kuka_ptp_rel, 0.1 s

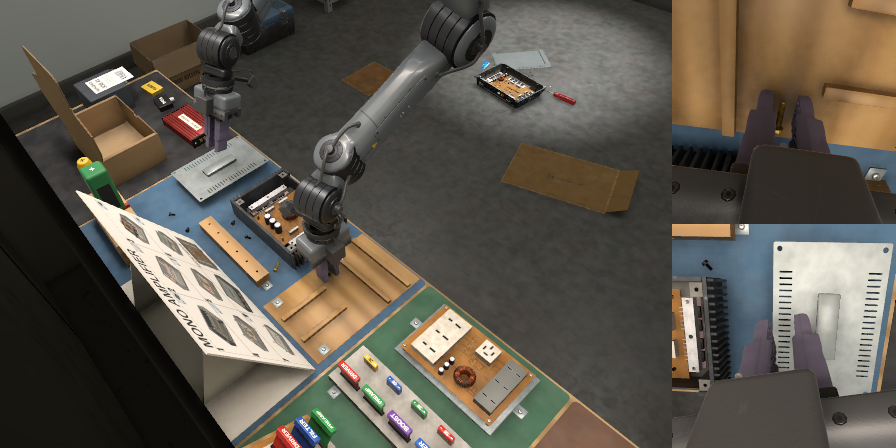R joints -34 10 -10 108 -3 -53 6, 276 -209 133, 34 7 -94, 20 -98 0, 18. L joints -14 -8 -7 74 19 -59 76, 280 159 15, 0 0 -100, 100 -3 0, 17. Torso joints 768. Base. Camera 645 677 868, -40 -53 -75, -74 66 -7

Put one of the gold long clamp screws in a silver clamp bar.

L: GRIP(10.2)
